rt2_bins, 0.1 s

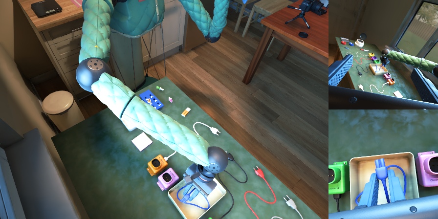R 943 -612 93, -4 -47 -88, -100 9 0, 19. L 613 73 505, 64 -76 -7, -73 -64 24, 110. Camera 999 -829 914, -39 45 -80, 75 66 1

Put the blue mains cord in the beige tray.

0 127 127 119 130 127 128 234 128 128 128 128 128 128 0
